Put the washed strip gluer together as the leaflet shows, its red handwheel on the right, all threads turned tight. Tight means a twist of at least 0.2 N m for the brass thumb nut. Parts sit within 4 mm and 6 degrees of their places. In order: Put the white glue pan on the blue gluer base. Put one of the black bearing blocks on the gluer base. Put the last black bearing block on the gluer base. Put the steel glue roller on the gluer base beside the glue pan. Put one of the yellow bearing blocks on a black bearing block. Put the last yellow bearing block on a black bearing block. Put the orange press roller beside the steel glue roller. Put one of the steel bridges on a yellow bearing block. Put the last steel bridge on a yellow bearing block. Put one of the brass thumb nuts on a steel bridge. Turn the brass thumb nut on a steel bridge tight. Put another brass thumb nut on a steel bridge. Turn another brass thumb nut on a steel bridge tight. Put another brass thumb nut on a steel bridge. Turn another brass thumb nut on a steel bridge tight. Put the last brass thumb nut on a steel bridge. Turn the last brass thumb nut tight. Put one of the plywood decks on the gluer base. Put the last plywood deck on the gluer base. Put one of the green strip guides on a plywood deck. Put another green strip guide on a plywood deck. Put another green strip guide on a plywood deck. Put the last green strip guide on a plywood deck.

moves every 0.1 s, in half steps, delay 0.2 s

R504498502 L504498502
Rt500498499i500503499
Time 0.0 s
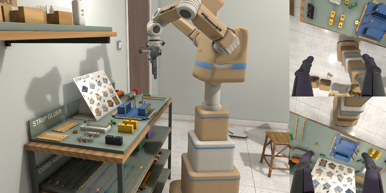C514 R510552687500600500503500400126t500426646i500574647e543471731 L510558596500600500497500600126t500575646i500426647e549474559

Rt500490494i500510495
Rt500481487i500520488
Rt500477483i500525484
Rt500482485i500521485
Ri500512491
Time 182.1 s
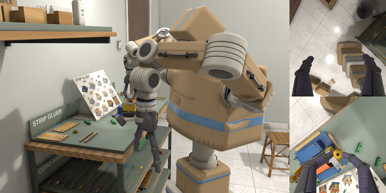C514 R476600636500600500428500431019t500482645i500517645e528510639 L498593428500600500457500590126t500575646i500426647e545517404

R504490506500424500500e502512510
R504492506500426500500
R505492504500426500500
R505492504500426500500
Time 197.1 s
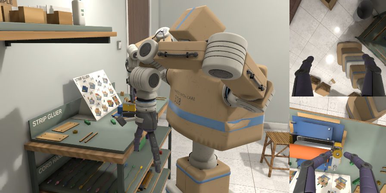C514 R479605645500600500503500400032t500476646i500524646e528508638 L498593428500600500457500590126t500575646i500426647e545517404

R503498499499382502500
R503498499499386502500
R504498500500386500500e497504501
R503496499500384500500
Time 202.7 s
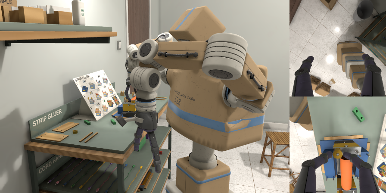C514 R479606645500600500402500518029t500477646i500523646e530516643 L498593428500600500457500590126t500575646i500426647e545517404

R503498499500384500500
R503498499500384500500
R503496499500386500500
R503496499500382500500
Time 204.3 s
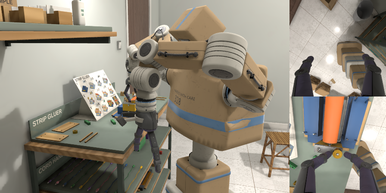C514 R479606645500600500600500503032t500476646i500524646e527507637 L498593428500600500457500590126t500575646i500426647e545517404

R502496501500386500500e495496498
R503498499500384500500e503508508
R503498499499384502500
R503496499500384500500
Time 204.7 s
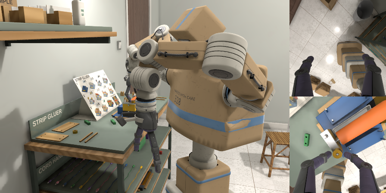C514 R479606645500600500564500577032t500476646i500524646e527507637 L498593428500600500457500590126t500575646i500426647e545517404

R503496499500384500500
R503498499500390500500t500505500i500496500
R503498499500432500500
R503498499500472500500
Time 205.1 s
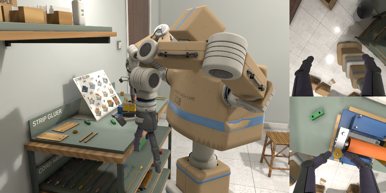C514 R479606645500600500489500599031t500476646i500523646e526505635 L498593428500600500457500590126t500575646i500426647e545517404

Rt500503499i500496499
Rt500510496i500486495
Rt500517493i500476490
Rt500518493i500475489
R504498500500508500500i500476490
R504498500500546500500t500516494i500478491
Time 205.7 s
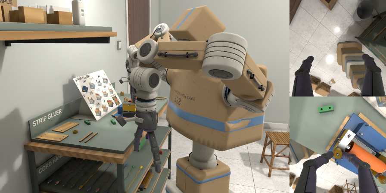C514 R479606645500600500477500597020t500482645i500518645e525505635 L498593428500600500457500590126t500575646i500426647e545517404

R504496502500588500500t500514495i500479492
R502498501500610500500t500513495i500481493
R504498500500614500500t500513495i500483493
R503498499502618501500t500512496i500485495
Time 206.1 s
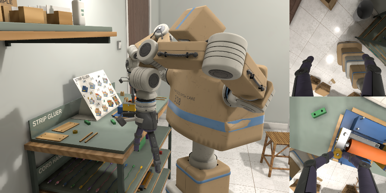C514 R479606645500600500518500598019t500481646i500517645e526506636 L498593428500600500457500590126t500575646i500426647e545517404

R503498499502616501500t500511496i500487495
R504498500500614500500t500510497e507520514
R504498500500616500500t500509497i500488496
R503498499500616500500i500489496
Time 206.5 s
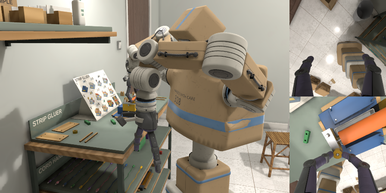C514 R479606645500600500585500552020t500481646i500518646e528509639 L498593428500600500457500590126t500575646i500426647e545517404

R503498499500616500500t500508497i500490497
R503498499500618500500i500491497
R503498499500616500500
R503498499500616500500i500491497
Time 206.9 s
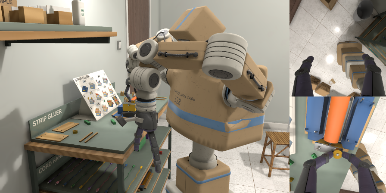C514 R479606645500600500596500471020t500481646i500518646e529513641 L498593428500600500457500590126t500575646i500426647e545517404

R503498499500616500500
R503498499500616500500
R503498499500614500500
R503498499500616500500t500508497i500489496
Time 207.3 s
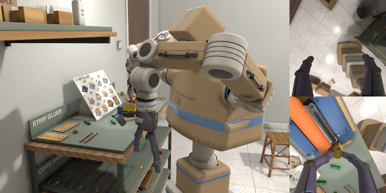C514 R479606645500600500543500410020t500481646i500518646e530515642 L498593428500600500457500590126t500575646i500426647e545517404

R503498499500616500500
R503498499500616500500t500509497i500488496
R503498499500618500500e495502502
R503498499500616500500i500487496
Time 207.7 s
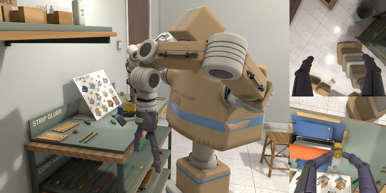C514 R479606645500600500462500408020t500481645i500518646e530518644 L498593428500600500457500590126t500575646i500426647e545517404

R503498499500616500500
R503498499500616500500
R503498499500614500500e495492496
R503498499500616500500t500508497i500488496
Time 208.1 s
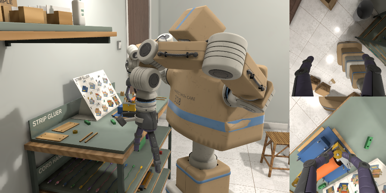C514 R479606645500600500406500467020t500482645i500518646e530519645 L498593428500600500457500590126t500575646i500426647e545517404

R503498499500618500500
R503498499499614502500i500489496
R503498499502610501500t500506498i500492497
R503498499502568501500t500502499i500497499
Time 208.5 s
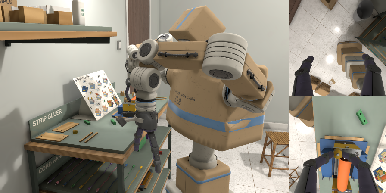C514 R479606645500600500412500547020t500481645i500518646e530519645 L498593428500600500457500590126t500575646i500426647e545517404

R502496501500518500500t500499500i500501500
R502496501500458500500t500497500i500503500
R503496499500412500500t500497500i500504500
R503496499500390500500t500498500i500503500
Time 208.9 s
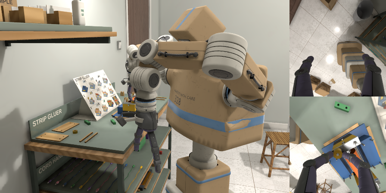C514 R479606645500600500434500575023t500480646i500519646e530520645 L498593428500600500457500590126t500575646i500426647e545517404

R503496499500384500500
R503496499500386500500t500499500i500501500
R503496497500388500500t500498500
R503496499500384500500i500501500
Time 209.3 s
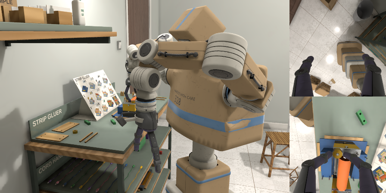C514 R479606645500600501400500507029t500477646i500522646e530517643 L498593428500600500457500590126t500575646i500426647e545517404

R503498499500382500500
R503498499500384500500
R503496499500386500500
R503496499500388500500
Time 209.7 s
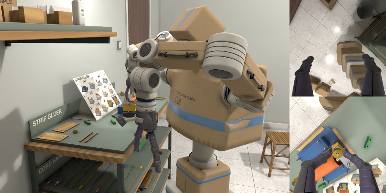C514 R479606645500600501428500431031t500476646i500523646e529514642 L498593428500600500457500590126t500575646i500426647e545517404

R503496499500386500500
R505498498500386500500
R503498497500384500500
R503496499500384500500
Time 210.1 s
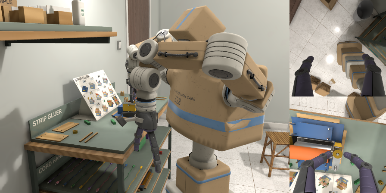C514 R479606645500600500501500400031t500476646i500523646e528511640 L498593428500600500457500590126t500575646i500426647e545517404

R504496500500384500500
R504496500500386500500
R503498499500386500500
R502496501500384500500
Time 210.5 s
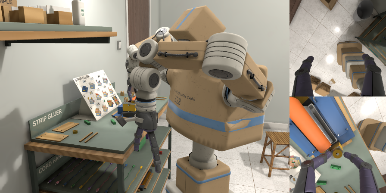C514 R479606645500600500574500433031t500476646i500523646e527508638 L498593428500600500457500590126t500575646i500426647e545517404

R502496501500386500500e498500499
R503496499500386500500
R503498499499384502500
R504496500500384500500e500502504
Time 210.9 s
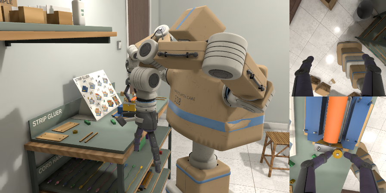C514 R479606645500600500600500509031t500476646i500523646e527507637 L498593428500600500457500590126t500575646i500426647e545518404

R503496499500394500500t500504500i500496500
R502498501500430500500
R502500501t500504500
R503500499500496500500t500502499i500496499
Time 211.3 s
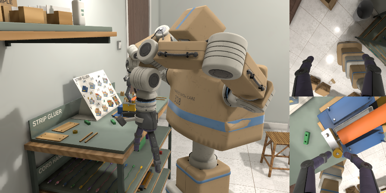C514 R479606645500600500564500576028t500477646i500522646e527507637 L498593428500600500457500590126t500575646i500426647e545517404

Rt500511496i500484494
Rt500520492i500471487
Rt500524490i500467483
R503496499500508500500t500524489
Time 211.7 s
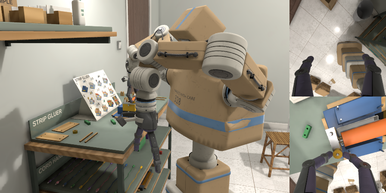C514 R479606645500600500560500580022t500480645i500518645e526507637 L498593428500600500457500590126t500575646i500426647e545517404

R503496499500546500500t500522490i500470485
R504496500500588500500t500519492i500472487
R504496500502610501500t500518493i500474489
R503496499502614501500t500517493i500476489
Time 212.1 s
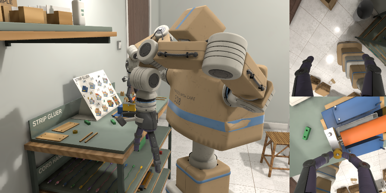C514 R479606645500600500576500565020t500481645i500517645e527508638 L498593428500600500457500590126t500575646i500426647e545517404

R503496499500616500500t500516493i500477490
R503498499500614500500t500515494i500479491
R503498499500614500500t500514495i500480492
R503496499500614500500i500481492e505520513
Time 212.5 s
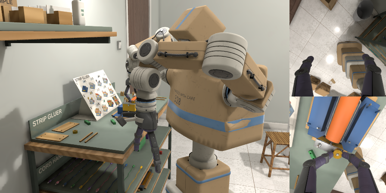C514 R479606645500600500599500488020t500481645i500517645e528511640 L498593428500600500457500590126t500575646i500426647e545517404

R503498499500614500500
R503498499500614500500t500513495i500482493
R503496499500616500500
R503498499500614500500i500483493
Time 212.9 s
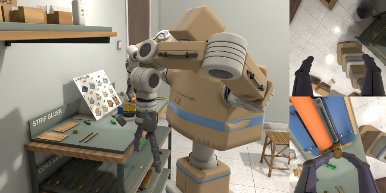C514 R479607645500600500558500419020t500481645i500518646e529514642 L498593428500600500457500590126t500575646i500426647e545517404

R503498499500614500500
R503498499500614500500t500512496i500483494
R503498499500616500500
R503498499500614500500
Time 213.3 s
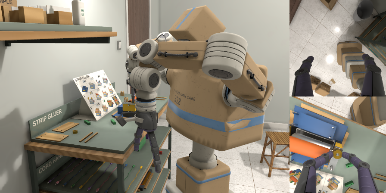C514 R479607645500600500480500402020t500481645i500518646e530517644 L498593428500600500457500590126t500575646i500426647e545517404

R503498499500616500500e497504503
R503498499500614500500t500511496i500485494e495496498
R503498499500616500500t500510497i500486495
R503496499500614500500t500509497i500487495
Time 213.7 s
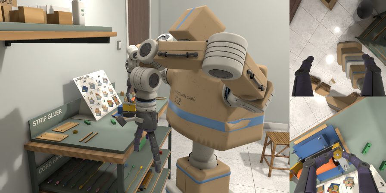C514 R479607645500600500414500449020t500481645i500517646e530518644 L498593428500600500457500590126t500575646i500426647e545517404

R502496501500616500500e497500501
R504498502500614500500t500509497i500488496e497492497
R503498503502618501500
R506498505502608501500t500506498i500491497
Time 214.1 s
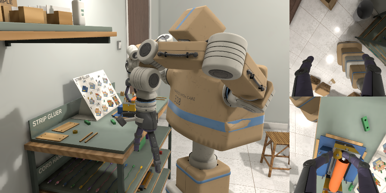C514 R478607644500600500404500528020t500481646i500518646e530518644 L498593428500600500457500590126t500575646i500426647e545517404

R504496502500570500500t500502499i500497499
R503496499500520500500t500499500i500501500
R501496498500458500500t500497500i500502500
R502496496500410500500t500496500i500503500
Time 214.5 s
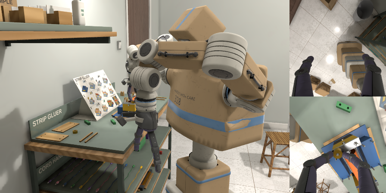C514 R479607646500600500437500578022t500480646i500519646e530519645 L498593428500600500457500590126t500575646i500426647e545517404

R503496499500388500500t500497500
R503496499499384502500
R503496499500382500500t500499500i500502500
R503496499500382500500
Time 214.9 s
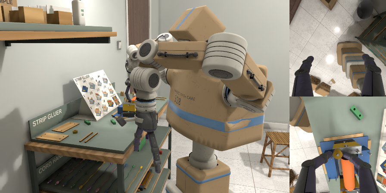C514 R479606645500600500404500527029t500476646i500522646e530516643 L498593428500600500457500590126t500575646i500426647e545517404

R503498499500380500500
R503498499500390500500t500504500i500496500
R503498497500428500500
R503498499500472500500t500504500
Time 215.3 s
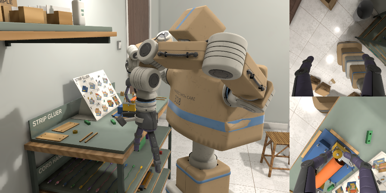C514 R479607645500600500416500446031t500476646i500523646e529514642 L498593428500600500457500590126t500575646i500426647e545517404

Rt500499500i500496500
R503498499t500499500i500496500
Rt500511496i500484494
Rt500524490i500469484
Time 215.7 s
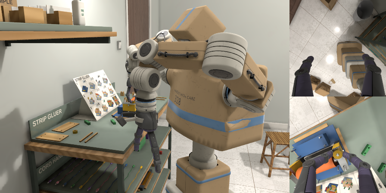C514 R479607645500600500430500429024t500479646i500519646e529513641 L498593428500600500457500590126t500575646i500426647e545517404

R504498500500506500500t500528487i500463479
R503496499500536500500t500527486i500462477
R503496499500568500500t500529485i500459474
R503496499499584502500
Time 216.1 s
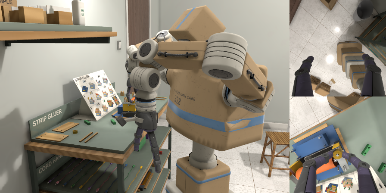C514 R479607645500600500427500432019t500482645i500517646e529514642 L498593428500600500457500590126t500575646i500426647e545517404

R503496499502582501500
R502496501502552501500i500460475
R500496504502524501500
hold
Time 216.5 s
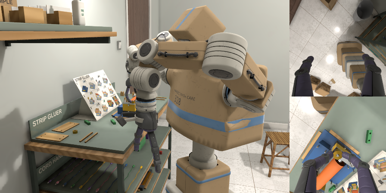C514 R479607644500600500402500479018t500482645i500517646e529515643 L498593428500600500457500590126t500575646i500426647e545517404

hold
Rt500521490i500468483
Rt500507497i500488496
Rt500499500i500501500
